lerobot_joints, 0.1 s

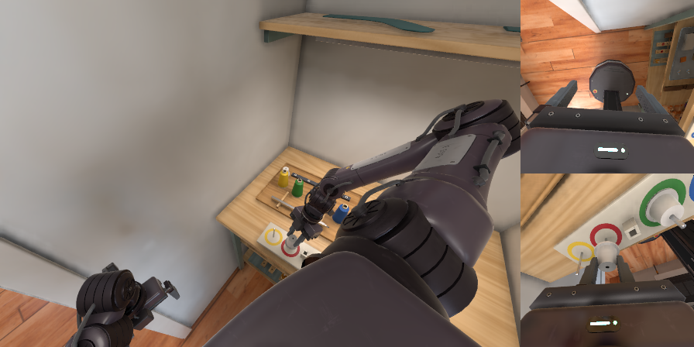R joints 28 100 -80 116 -28 8 28, 264 -370 914, 11 36 -93, -96 29 0, 34. L joints -9 -5 -17 119 -20 -113 35, 365 84 982, 0 0 -100, 0 -100 0, 110. Torso joints 871. Base. Head -43 45. Camera 112 -58 1585, 51 -48 -71, -68 -73 0
{"right_j1.pos": 27.8, "right_j2.pos": 99.7, "right_j3.pos": -79.6, "right_j4.pos": 116.2, "right_j5.pos": -28.4, "right_j6.pos": 7.7, "right_j7.pos": 28.1, "right_grip.pos": 31, "left_j1.pos": -8.9, "left_j2.pos": -5.4, "left_j3.pos": -17.3, "left_j4.pos": 118.8, "left_j5.pos": -20.1, "left_j6.pos": -113.2, "left_j7.pos": 35.0, "left_grip.pos": 100, "t1.pos": 871.3, "forward.pos": 0.0, "left.pos": 0.0, "turn_left.pos": 0.0, "pan.pos": -43.1, "tilt.pos": 45.1}

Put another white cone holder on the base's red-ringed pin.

{"right_j1.pos": 26.1, "right_j2.pos": 95.1, "right_j3.pos": -81.0, "right_j4.pos": 111.6, "right_j5.pos": -26.0, "right_j6.pos": 6.6, "right_j7.pos": 26.7, "right_grip.pos": 22, "left_j1.pos": -8.9, "left_j2.pos": -5.4, "left_j3.pos": -17.3, "left_j4.pos": 118.8, "left_j5.pos": -20.1, "left_j6.pos": -113.2, "left_j7.pos": 35.0, "left_grip.pos": 100, "t1.pos": 871.3, "forward.pos": 0.0, "left.pos": 0.2, "turn_left.pos": 0.0, "pan.pos": -42.9, "tilt.pos": 45.0}
